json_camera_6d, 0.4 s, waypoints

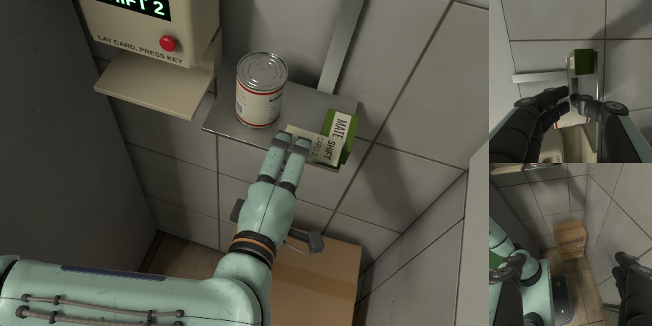R -144 574 360, 31 -22 93, 83 53 -15, 152, tips 0 -92 177, 15 90 178, -15 90 178. L 73 -18 659, 33 -70 63, -10 64 76, 0, tips 0 10 175, 15 -10 178, -15 -10 178. Camera 1841, 4 -51 -86
{"right": {"position": [-0.144, 0.574, 0.360], "rotation": [0.459, -0.817, -0.350, 0.834, 0.532, -0.147], "gripper": 0.152, "thumb": [0.000, -0.092, 0.177], "index": [0.015, 0.090, 0.178], "middle": [-0.015, 0.090, 0.178]}, "left": {"position": [0.073, -0.018, 0.659], "rotation": [0.939, 0.313, -0.144, -0.098, 0.643, 0.759], "gripper": 0.000, "thumb": [0.000, 0.010, 0.175], "index": [0.015, -0.010, 0.178], "middle": [-0.015, -0.010, 0.178]}}

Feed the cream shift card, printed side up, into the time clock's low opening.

{"right": {"position": [-0.145, 0.574, 0.359], "rotation": [0.459, -0.817, -0.351, 0.834, 0.532, -0.148], "gripper": 0.152, "thumb": [0.000, -0.092, 0.177], "index": [0.015, 0.090, 0.178], "middle": [-0.015, 0.090, 0.178]}, "left": {"position": [-0.016, -0.011, 0.660], "rotation": [0.942, 0.306, -0.139, -0.096, 0.641, 0.761], "gripper": 0.000, "thumb": [0.000, 0.000, 0.171], "index": [0.015, -0.002, 0.175], "middle": [-0.015, -0.002, 0.175]}}
